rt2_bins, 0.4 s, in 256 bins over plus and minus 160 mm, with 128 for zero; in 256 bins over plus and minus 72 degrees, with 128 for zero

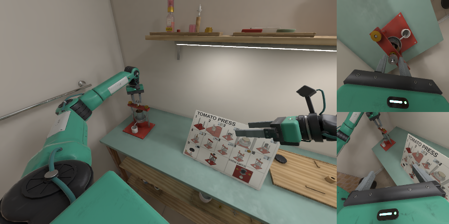R 510 -16 385, 13 81 -58, 91 -33 -25, 110. L 592 639 239, 0 0 -100, -78 62 0, 34. Base. Camera 128 51 657, 67 45 -58, 56 -83 0

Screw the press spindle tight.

0 128 128 128 128 128 128 0 128 128 128 128 128 210 177 128 128 128
